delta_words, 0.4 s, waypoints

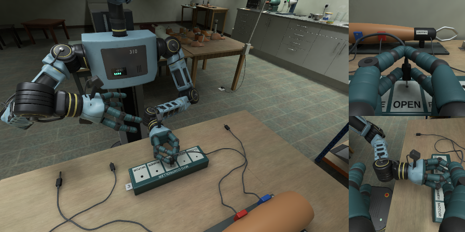R -137 315 413, 73 48 49, 52 9 -85, 112, tips 19 -66 131, 19 66 131, -19 66 131, -19 -66 131. L 2 448 349, 41 1 -91, -91 0 -41, 0, tips 19 1 130, 19 -8 132, -19 -12 130, -19 12 130. Base. Camera 1345, 2 62 78, 100 -3 0

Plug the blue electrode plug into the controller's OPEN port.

R right 0 tipaway 0 L left 1 down 12 away 1 tipaway 0 open 1t500468474i500546455m500543463r500457464 B500500500
